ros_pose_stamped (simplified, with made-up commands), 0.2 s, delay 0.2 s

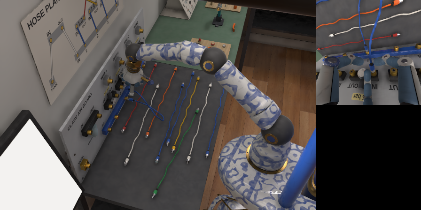R 712 -20 989, 21 -13 -97, 49 87 -1, 27, tips 0 -21 132, 18 12 132, -21 10 132. Base. Camera 30 853 2029, 37 -58 -72, -85 -52 -1
pose: {position: {x: 0.7123, y: -0.0196, z: 0.9887}, orientation: {x: 0.252, y: 0.960, z: -0.035, w: 0.116}}
gripper: {position: 0.0273}
thumb: {thumb_x: 0.0000, thumb_y: -0.0206, thumb_z: 0.1317}
index: {index_x: 0.0176, index_y: 0.0122, index_z: 0.1322}
middle: {middle_x: -0.0209, middle_y: 0.0095, middle_z: 0.1316}
base: {forward: 0.0000, left: 0.0000, turn_left: 0.000}

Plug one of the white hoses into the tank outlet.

pose: {position: {x: 0.6470, y: -0.0026, z: 0.9988}, orientation: {x: 0.170, y: 0.978, z: -0.011, w: 0.120}}
gripper: {position: 0.0270}
thumb: {thumb_x: 0.0000, thumb_y: -0.0212, thumb_z: 0.1324}
index: {index_x: 0.0176, index_y: 0.0121, index_z: 0.1325}
middle: {middle_x: -0.0189, middle_y: 0.0105, middle_z: 0.1326}
base: {forward: 0.0002, left: 0.0000, turn_left: 0.000}
